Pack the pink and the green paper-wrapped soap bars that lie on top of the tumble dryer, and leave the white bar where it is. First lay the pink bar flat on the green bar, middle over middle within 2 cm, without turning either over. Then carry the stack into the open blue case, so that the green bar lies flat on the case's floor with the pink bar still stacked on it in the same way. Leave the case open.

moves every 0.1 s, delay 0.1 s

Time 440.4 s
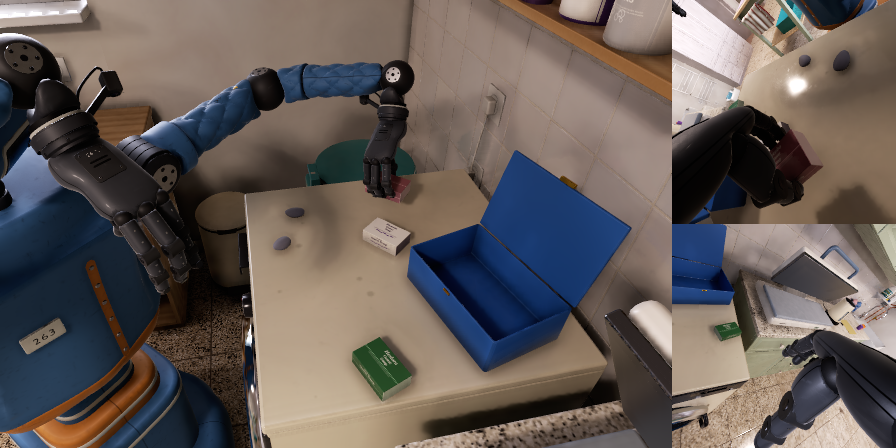C540 R441595354500600500583500445096t517487622i529606624m506607625r482607621e375562305 L520648458525597495553491584051t517487623i527420625m506420624r485420621e454610502

L481498447499507500500
L481498447499507500500
L482497447499508500500
L485496446499508500500
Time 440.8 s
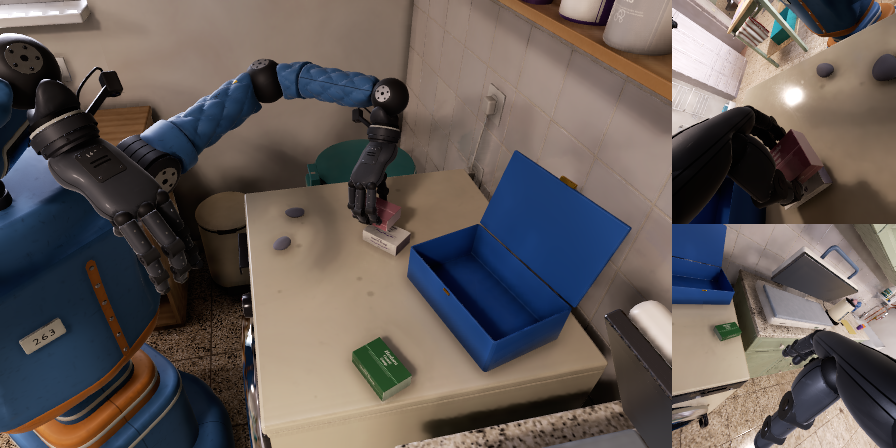C540 R441595354500600500583500444096t517487622i529606624m506607625r482607621e375562305 L512647432524597492563491577051t517487623i527420625m506420624r485420621e457601497

L488496445499508500500
L491495445499508500500
L495494444499508500500
L499494444499508500500e524490457
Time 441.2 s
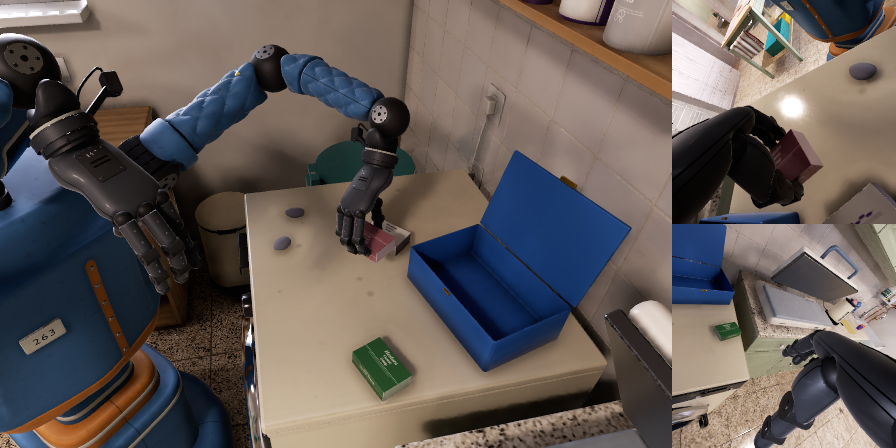C540 R441595354500600500583500444096t517487622i529606624m506607625r482607621e375562305 L509646412523597490570491571051t517487623i527420625m506420624r485420621e463590483

L502493444499508500500e525499456
L503493444499507500500e525505454
L503492443499507499500e523508452
L502493444499507500500e521512450
